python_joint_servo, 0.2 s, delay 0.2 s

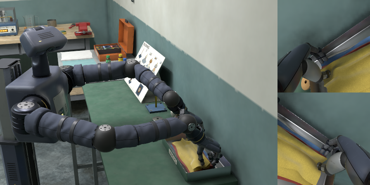R joints 85 18 -85 49 79 -54 12, 754 -110 44, -2 3 -100, 93 36 -1, 25, tips 15 27 124, 24 67 125, 6 67 125, -10 40 66, -21 39 60. L joints 96 16 -106 69 64 -69 84, 699 87 41, 0 -4 -100, -93 -36 1, 25, tips 15 -26 124, 24 -67 125, 6 -67 125, -10 -40 66, -22 -39 60. Torso joints 617. Base. Camera 660 -1355 843, -13 92 -37, 99 13 -2
right.servo_j([1.488, 0.316, -1.482, 0.855, 1.384, -0.934, 0.203])
right.gripper.move(0.025)
right.move_thumb(0.015, 0.027, 0.124)
right.move_index(0.024, 0.067, 0.125)
right.move_middle(0.006, 0.067, 0.125)
right.move_ring(-0.010, 0.040, 0.066)
right.move_little(-0.021, 0.039, 0.060)
left.servo_j([1.673, 0.278, -1.852, 1.213, 1.112, -1.205, 1.471])
left.gripper.move(0.025)
left.move_thumb(0.015, -0.026, 0.124)
left.move_index(0.024, -0.067, 0.125)
left.move_middle(0.006, -0.067, 0.125)
left.move_ring(-0.010, -0.040, 0.066)
left.move_little(-0.022, -0.039, 0.060)
torso.move(0.617)
base.move(0.000, 0.000, 0.000)

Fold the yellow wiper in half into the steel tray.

right.servo_j([1.501, 0.321, -1.476, 0.866, 1.384, -0.951, 0.209])
right.move_thumb(0.015, 0.026, 0.124)
right.move_middle(0.006, 0.068, 0.125)
right.move_little(-0.021, 0.039, 0.059)
left.servo_j([1.685, 0.279, -1.843, 1.218, 1.120, -1.219, 1.464])
left.move_thumb(0.015, -0.026, 0.125)
left.move_little(-0.021, -0.039, 0.059)
